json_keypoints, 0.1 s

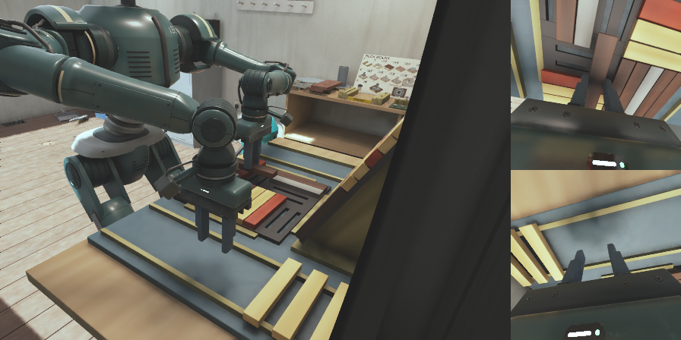R 547 -275 86, 0 1 -100, -100 1 0, 42. L 414 44 81, 0 1 -100, 0 -100 -1, 27. Base. Camera 827 -626 436, -46 77 -43, 84 54 6
{"right": {"points": [547.0, -276.2, 205.6, 577.6, -275.3, 85.6, 515.7, -274.8, 85.7]}, "left": {"points": [414.7, 43.6, 201.0, 414.5, 21.0, 80.8, 414.3, 67.9, 81.2]}, "base": [0.0, 0.0, 0.000]}

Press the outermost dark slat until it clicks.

{"right": {"points": [547.4, -275.9, 205.5, 578.0, -275.0, 85.4, 516.1, -274.5, 85.6]}, "left": {"points": [415.1, 43.6, 201.0, 414.8, 24.9, 80.9, 414.6, 64.0, 81.2]}, "base": [17.1, 1.0, 0.000]}
